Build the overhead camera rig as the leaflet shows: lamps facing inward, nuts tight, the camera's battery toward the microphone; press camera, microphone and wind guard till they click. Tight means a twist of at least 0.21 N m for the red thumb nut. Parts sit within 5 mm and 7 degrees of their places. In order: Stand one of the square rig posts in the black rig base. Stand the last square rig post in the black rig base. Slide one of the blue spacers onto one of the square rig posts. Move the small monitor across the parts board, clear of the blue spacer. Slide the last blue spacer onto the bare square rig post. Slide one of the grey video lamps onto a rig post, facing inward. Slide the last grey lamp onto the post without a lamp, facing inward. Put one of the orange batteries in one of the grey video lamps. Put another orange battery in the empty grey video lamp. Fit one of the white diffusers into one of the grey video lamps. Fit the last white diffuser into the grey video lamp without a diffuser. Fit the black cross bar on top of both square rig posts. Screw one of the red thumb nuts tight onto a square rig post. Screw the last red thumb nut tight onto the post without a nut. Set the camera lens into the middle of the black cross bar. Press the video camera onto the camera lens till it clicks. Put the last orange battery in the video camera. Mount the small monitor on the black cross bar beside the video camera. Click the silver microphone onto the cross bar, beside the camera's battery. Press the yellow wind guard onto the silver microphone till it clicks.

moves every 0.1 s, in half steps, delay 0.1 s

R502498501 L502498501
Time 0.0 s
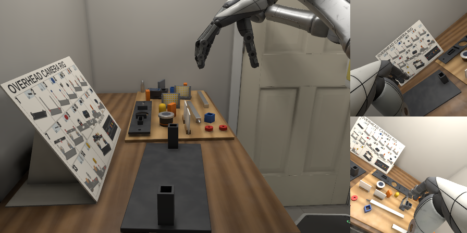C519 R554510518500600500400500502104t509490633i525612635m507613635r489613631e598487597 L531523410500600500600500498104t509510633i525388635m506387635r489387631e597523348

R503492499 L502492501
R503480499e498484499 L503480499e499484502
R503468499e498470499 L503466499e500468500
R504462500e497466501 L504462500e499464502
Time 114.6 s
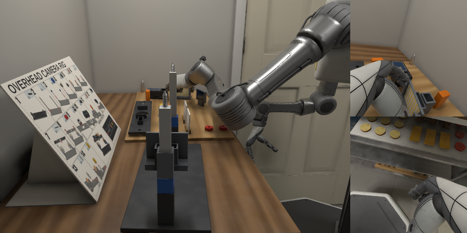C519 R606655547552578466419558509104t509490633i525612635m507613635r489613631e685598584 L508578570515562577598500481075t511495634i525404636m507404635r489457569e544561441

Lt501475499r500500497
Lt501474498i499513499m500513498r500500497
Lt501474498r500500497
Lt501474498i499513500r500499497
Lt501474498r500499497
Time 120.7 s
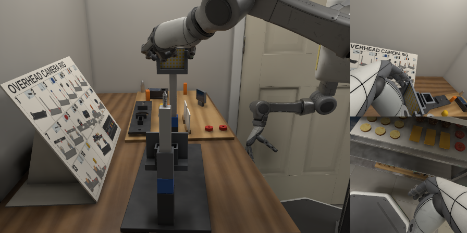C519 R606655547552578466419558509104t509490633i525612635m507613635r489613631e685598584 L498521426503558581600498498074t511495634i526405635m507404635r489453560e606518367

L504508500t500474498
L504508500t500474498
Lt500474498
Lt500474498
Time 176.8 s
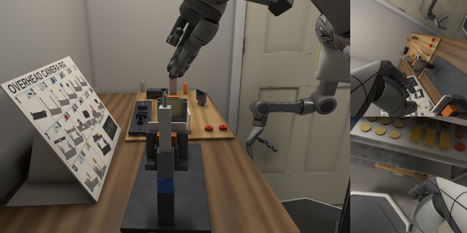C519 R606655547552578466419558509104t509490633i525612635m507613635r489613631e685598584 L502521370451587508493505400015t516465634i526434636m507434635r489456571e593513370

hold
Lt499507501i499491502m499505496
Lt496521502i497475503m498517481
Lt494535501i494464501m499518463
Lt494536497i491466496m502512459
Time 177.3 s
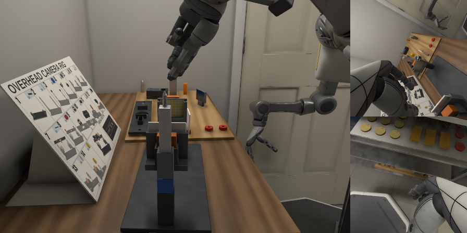C519 R606655547552578466419558509104t509490633i525612635m507613635r489613631e685598584 L502521370451587508493505400040t512486637i523408639m506451613r489456571e593513370

Lt497524496i494480495m501501469
Li496491497m500501486
Li499494498m500500494
Lm500500497
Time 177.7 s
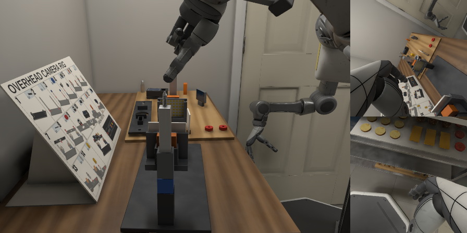C519 R606655547552578466419558509104t509490633i525612635m507613635r489613631e685598584 L502521370451587508493505400071t509509633i516391635m506454583r489456571e593513370

L506498506t501496500i500501500
L514504524500498500500t500495502i500502501m500500498
L521510543499498497500t500498500i500498499m500500499
L530514559499498495500t500499500i500497499
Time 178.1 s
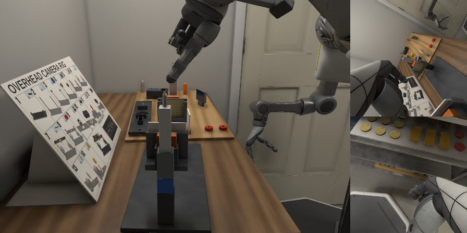C519 R606655547552578466419558509104t509490633i525612635m507613635r489613631e685598584 L504522374452588506494504400066t509505634i517393636m506453580r489456571e596516369

L535520571500496493500t500501500i500499500e538530494
L538522582501496494500t500500501i500501500e542530495
L542524587501496494500e539530497
L542524590501496494500t500499500e535530500
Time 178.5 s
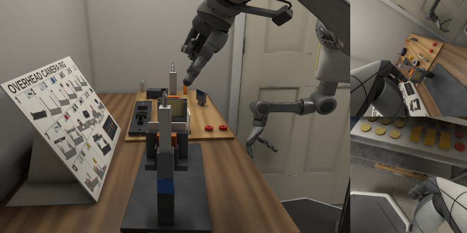C519 R606655547552578466419558509104t509490633i525612635m507613635r489613631e685598584 L512527391456590504498503400067t509506634i517393635m506453580r489456571e605522368

L541524589501496494500e528522500
L538526590502496492500
L535528590502496492500
L528528591501496494500
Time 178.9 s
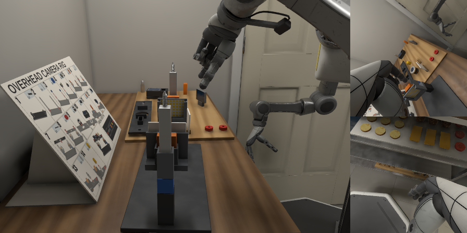C519 R606655547552578466419558509104t509490633i525612635m507613635r489613631e685598584 L519534411461592502502503400066t509505634i517392635m506453580r489456571e610527368

L521532591502496492500
L509536591502496492500
L500538591502496492500e478496501
L493540591503496495500e467490504
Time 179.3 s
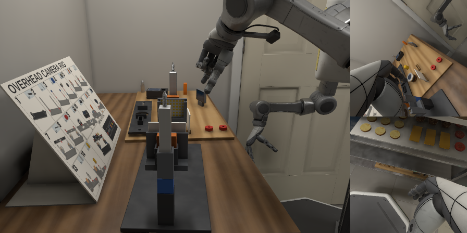C519 R606655547552578466419558509104t509490633i525612635m507613635r489613631e685598584 L521543433468595500507503400067t509505634i517392635m506453580r489456571e608527369

L487542590503496495500
L483542588501496494500
L482542587501496494500
L481542588503496495500
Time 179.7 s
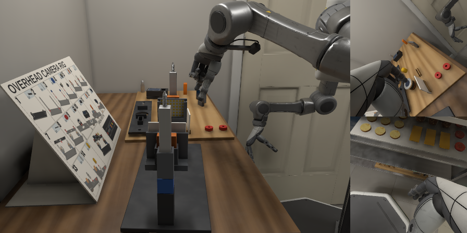C519 R606655547552578466419558509104t509490633i525612635m507613635r489613631e685598584 L517553452474596500510502401067t509505634i517392635m506453580r489456571e596523370

L481540584502496497500
L484534572502496497500
L487528562502496497500
L491522548
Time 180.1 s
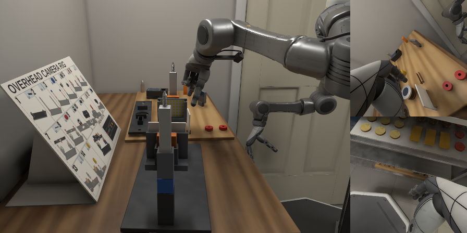C519 R606655547552578466419558509104t509490633i525612635m507613635r489613631e685598584 L514560465477597499513502401067t509505634i517392635m506453580r489456571e583519375

L493514535503498499500
L497506517
L500500504
hold
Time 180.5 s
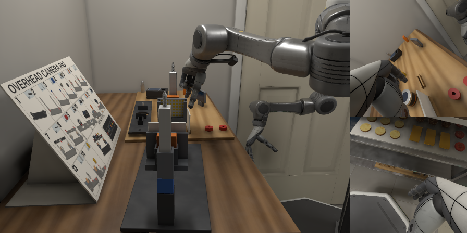C519 R606655547552578466419558509104t509490633i525612635m507613635r489613631e685598584 L513563470478598500514503401067t509505634i517392635m506453580r489456571e579519377

hold
L502514501t500499500i499504500
L502532501t501496500i500506500
L503538499i500506500
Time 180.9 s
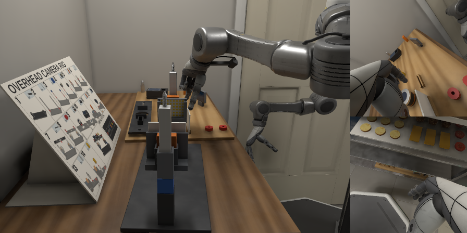C519 R606655548552578466419558509104t509490633i525612635m507613635r489613631e685598584 L513567470478598500514503401063t510504634i516396635m506453580r489456571e579521377

L503536499t500497500i500506500
L503530499t501497500i500506500
L502520501500502500500t501497500i500506500
L502510501t501497500i500506500
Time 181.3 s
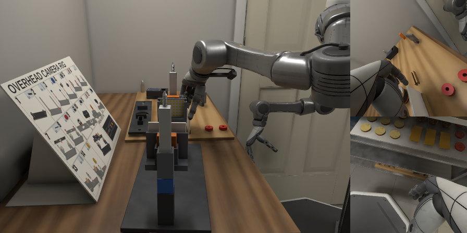C519 R606655547552578466419558509104t509490633i525612635m507613635r489613631e685598584 L513574470478598500513503401053t511499634i516405635m506453580r489456571e580525377

Lt501497500i500506500
L503496499t501496500i500506500
Li500506500
Lt500500499i500501500
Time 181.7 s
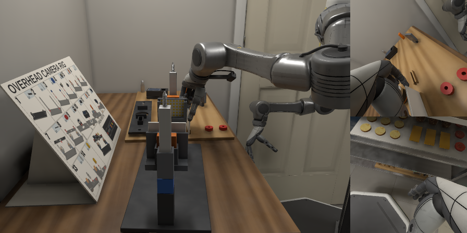C519 R606655547552578466419558509104t509490633i525612635m507613635r489613631e685598584 L513574470478598500513503401048t511496634i516410635m506453580r489456571e580525377

Lt500493500i500507500m500500499r500500499
Lt500483500i501515499m500500497r500500497
Lt501477499i502522497m500500496
Lt501478499r500500497
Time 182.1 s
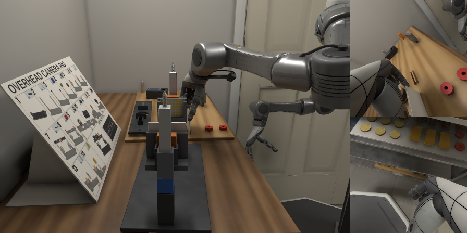C519 R606655547552578466419558509104t509490633i525612635m507613635r489613631e685598584 L513574470478598500513503401046t511494634i516412635m506453577r489456569e580525377

Lt501476499i502523497m500500497r500500497
Lt501476499m500500497r500500497
Lt501476499m500500497r500500497
Lt501477498m500500497r500499497
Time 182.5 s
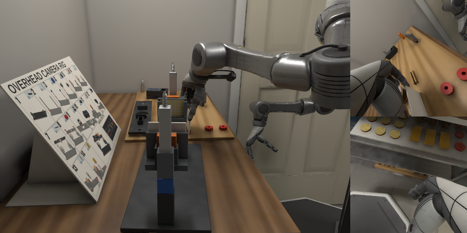C519 R606655547552578466419558509104t509490633i525612635m507613635r489613631e685598584 L513574470478598500513503401045t511494634i517412636m506453573r489456565e580525377

Lt501477498m501500497r500499497
L502494501t501477498m501500497r500499497
L503484502t501477498m500500497
L503470502t501477499m500499498r500499498
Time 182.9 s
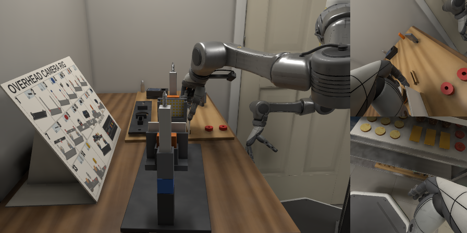C519 R606655547552578466419558509104t509490633i525612635m507613635r489613631e685598584 L512573470478598500513503401045t511494634i517412636m507453570r489455562e580524377

L503452499t501477499m500499498
L502436497500496500500t501477499m500499499r500499499
L498420487498486499500t501476498
L494410475498474499500t501476498
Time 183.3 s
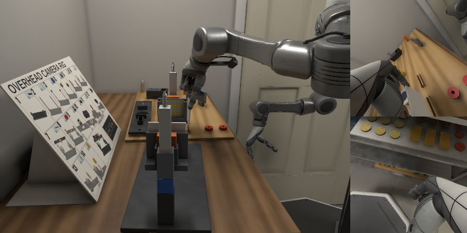C519 R606655547552578466419558509104t509490633i525612635m507613635r489613631e685598584 L512559469478598499518503402046t511494634i517412636m507452568r489454560e579518376

L492412470501466498500t501476498
L491416467501464498500t501477498
L490418466501464498500t501477498i502523496
L490418466499464497500t501477498
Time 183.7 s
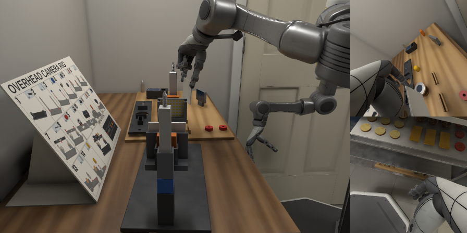C519 R606655547552578466419558509104t509490633i525612635m507613635r489613631e685598584 L510541461480598495543504410046t511494634i517412636m507452568r489454560e582514374

L490418466498464499500t501477499
L490420466498464499500t501476499
L490424466501464498500t501476499
L490428466501464498500t501475499
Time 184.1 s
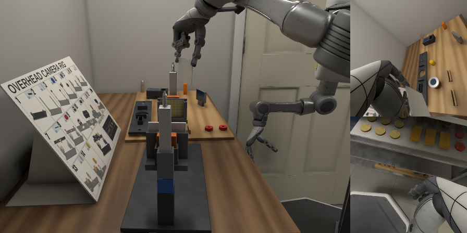C519 R606655547552578466419558509104t509490633i525612635m507613635r489613631e685598584 L507524454484598490565504424046t511495634i517413635m507452568r489454560e580509375

L490434466498464499500t501476499
L488440465498464499500t501476499
L488450465500464500500t501476499
L488456465500464500500t501475499
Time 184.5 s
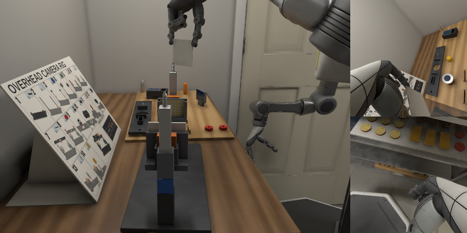C519 R606655547552578466419558509104t509490633i525612635m507613635r489613631e685598584 L504510445488598487585503447046t511495634i517413635m507452568r489454560e578504375

L488462465500464500500t501475499
L488466465500464500500t501476499
L488468465500464500500t501476499
L488470465500464500500t501476498
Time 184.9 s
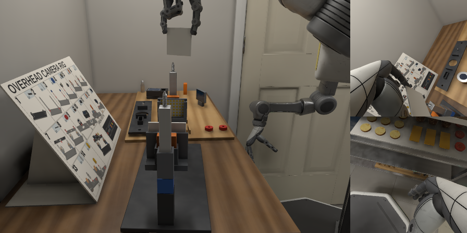C519 R606655547552578466419558509104t509490633i525612635m507613635r489613631e685598584 L502504438492599485595503469046t511495634i517413635m507452568r489454560e577499376

L488474465500464500500t501475498
L488482465500464500500t501475498
L489512468500466500500t501476499e506490497
L489548471500470500500t501476499e514504492
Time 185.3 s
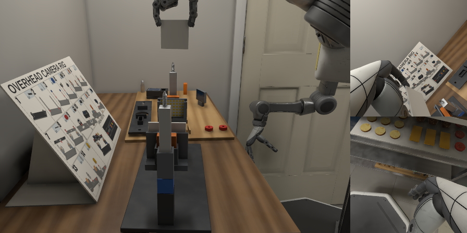C519 R606655548552578466419558509104t509490633i525612635m507613635r489613631e685598584 L499502430496599485600503495046t511495634i517413635m507452568r489454560e577495377

L495576481500480500500t501476499
L501592491t501476498
L503586499499498502500t501475498
L504574500t501475498
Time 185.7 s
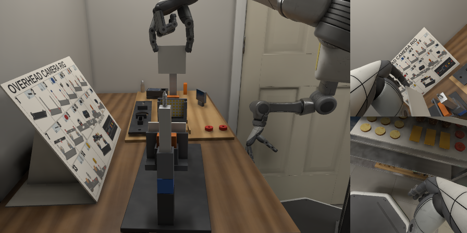C519 R606655547552578466419558509104t509490633i525612635m507613635r489613631e685598584 L497521427498599485600503504046t511495634i517413635m507452568r489454560e581502374

L504558500t501476499
L503540502t501476499e510508494
L502520501t501476499
L503506499t501476499
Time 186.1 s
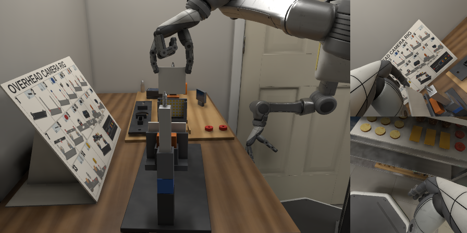C519 R606655547552578466419558509104t509490633i525612635m507613635r489613631e685598584 L497531427498599484600503504046t511495634i517413635m507452568r489454560e583504373

Lt502475498
Lt502475498
Lt502475499
L503500499t502476499
L504506498503500499500t502476499
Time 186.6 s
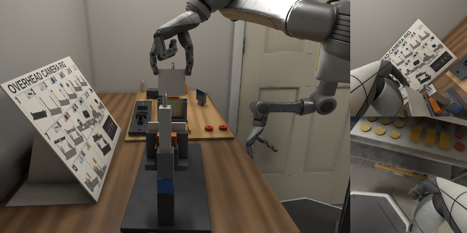C519 R606655547552578466419558509104t509490633i525612635m507613635r489613631e685598584 L497531427498599485600503504046t511495634i517413635m507452568r489454560e583505373

L504508498t502476499
L504508498t502476499
L503506499t502476499
L503504502t502475499
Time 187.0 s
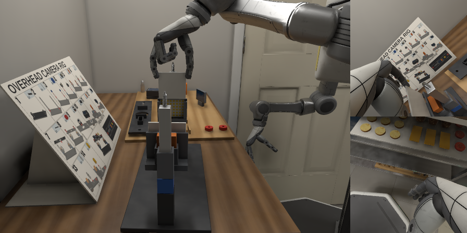C519 R606655547552578466419558509104t509490633i525612635m507613635r489613631e685598584 L498534427498599486600502504046t511495634i517413635m507452568r489454560e584506373

L503504502t502475499
L503504502t502476499
L503506502t502476499
L503506502t502476498
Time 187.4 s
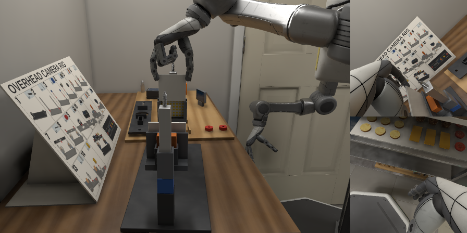C519 R606655547552578466419558509104t509490633i525612635m507613635r489613631e685598584 L498535427498599486600502504046t511495634i517413635m507452568r489454560e585506372

L504504500t502476498
Lt502476499
Lt502476499
Lt502476499
L502498501t502475499
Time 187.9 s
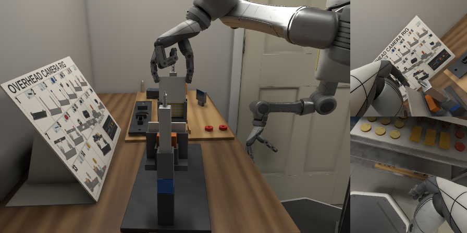C519 R606655547552578466419558509104t509490633i525612635m507613635r489613631e685598584 L498536427498599486600503504046t511495634i517413635m507452568r489454560e585507372

L502504501t501476498
L502514501501498498500t501476498
L503526502t501476498
L503534502499500502500t501476499
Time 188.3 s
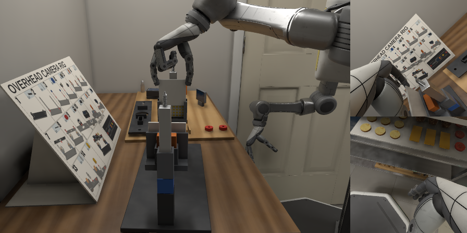C519 R606655547552578466419558509104t509490633i525612635m507613635r489613631e685598584 L498540427499599486600502505046t511495634i517413635m507452568r489454560e585507372

L503534502t501476499
L503526502t501476499
L503514502t501476499
Lt501476499
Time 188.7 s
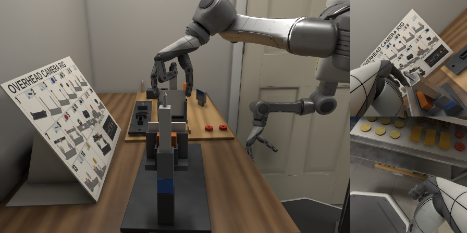C519 R606655547552578466419558509104t509490633i525612635m507613635r489613631e685598584 L498546427498599486600502505046t511495634i517413635m507452568r489454560e586509372

Lt501476499
Lt501476499
Lt501476499
L503500499t501476498
L503504499t501476498
L502508501t501476499
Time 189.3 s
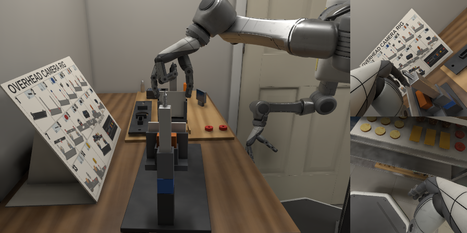C519 R606655547552578466419558509104t509490633i525612635m507613635r489613631e685598584 L498546427498599486600502505046t511495634i517413635m507452568r489454560e586510372

L503510502t501476499
L504508500t501476499
L502498501t501476499
Lt501476499
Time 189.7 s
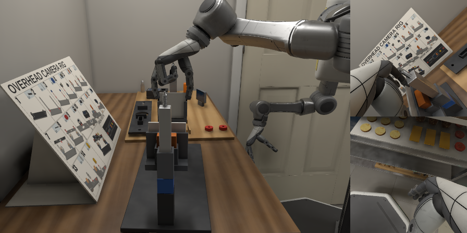C519 R606655547552578466419558509104t509490633i525612635m507613635r489613631e685598584 L498547427498599486600503505046t511495634i517413635m507452568r489454560e586510372

Lt501476499
Lt501476499
Lt501476499
Lt501476499
Lt501478499i501520497
L504498500t500490500i500509499
Lt500501500i501500500
Li501500500
L503496499t500501500i501500500
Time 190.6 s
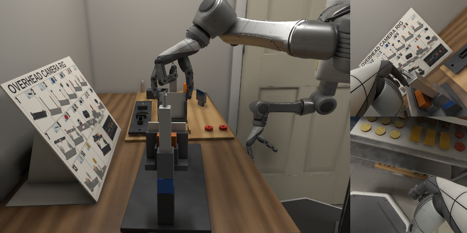C519 R606655547552578466419558509104t509490633i525612635m507613635r489613631e685598584 L498547427498599486600502505049t511497634i517411635m507452568r489454560e586510372

L502488501i500499500
L503476502t500502500i500499500
L505468503t499505500i499494500m500501502r500501502
L504464505t498509500i499487500m500501506r500502505
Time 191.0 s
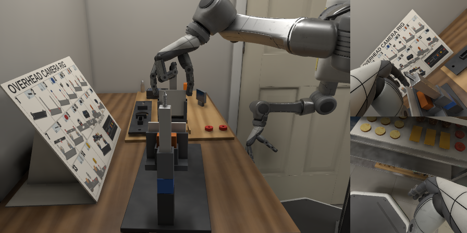C519 R606655547552578466419558509104t509490633i525612635m507613635r489613631e685598584 L498543428498599486600502505053t510499634i517409635m507452568r489454561e585509372

L502472504t498510499i499485500m500500506r500501506
L502486501t499507499i500489500m500500507r500501506
Li500493500m500500506r500501506
Lm500501505
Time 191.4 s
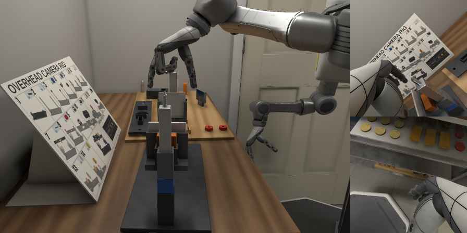C519 R606655547552578466419558509104t509490633i525612635m507613635r489613631e685598584 L498540428498599486600502505071t509509633i516392635m507453577r489456569e585508373

hold
Li501500500m500500503r500500501
Li504499500m499498517
Li507497500m498483540
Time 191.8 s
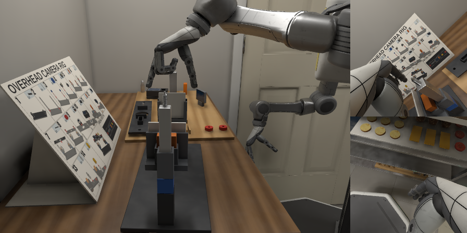C519 R606655547552578466419558509104t509490633i525612635m507613635r489613631e685598584 L498540428498599486600502505071t509510633i518391635m507454585r489456571e585508373

Li507497500m499449550
Li505498500m501440535
Lm502459512
Lm501479501
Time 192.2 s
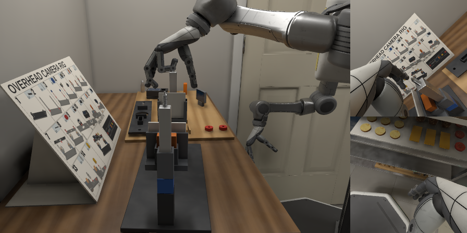C519 R606655547552578466419558509104t509490633i525612635m507613635r489613631e685598584 L498540428498599486600502505102t509510633i525388635m506396635r489456571e585508373

hold
hold
hold
Le496518502
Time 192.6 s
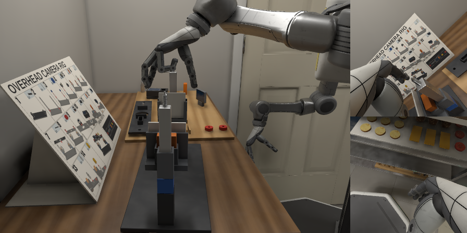C519 R606655547552578466419558509104t509490633i525612635m507613635r489613631e685598584 L498540428498599486600502505104t509510633i525389635m507388636r489456571e585508373

Le490554508
Le484574516
Le481578521
Le477578528
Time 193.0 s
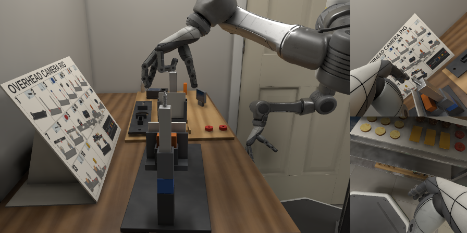C519 R606655547552578466419558509104t509490633i525612635m507613635r489613631e685598584 L498540428498599486600503505104t509510633i525389635m507388636r489456571e582522376

Le476580532
Le475578539
Le475566539
hold
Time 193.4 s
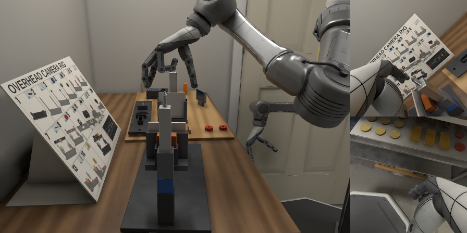C519 R606655547552578466419558509104t509490633i525612635m507613635r489613631e685598584 L498540428498599486600503505104t509510633i525389635m507388636r489456571e576539384

hold
hold
hold
hold
L502476501t501496501i501501500m500503500e496474491
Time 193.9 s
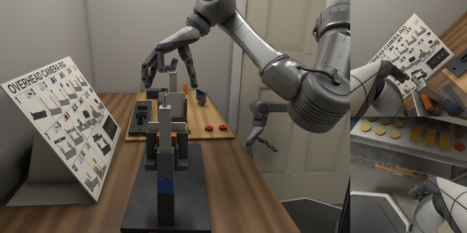C519 R606655547552578466419558509104t509490633i525612635m507613635r489613631e685598584 L498540428498599486600502505104t509510633i525389635m507388636r489456571e576539384

L501452505m500501500e489442484
L493446528502500501500t500491502i500501500m500503500r500500499e481412482
L481452556504500500500t500498500i500496499m500501500r500500501e470388487
L471470581504500500500i500498499m500503500e460384502
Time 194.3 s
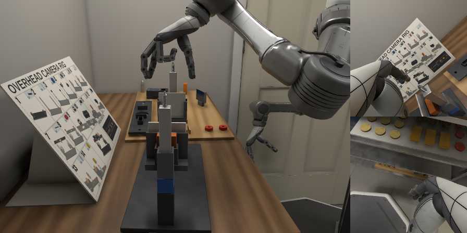C519 R606655547552578466419558509104t509490633i525612635m507613635r489613631e685598584 L496531432498599486600503505095t510504634i525395637m507390636r489456571e572521381

L465488595504500500500t500495500i500497499m500503500r500500499e448400521
L464502602507500500500t500501500i500497499m500501500r500500499
L465510600509500501500i500500499
L466518594509500501500r500500501e436482553
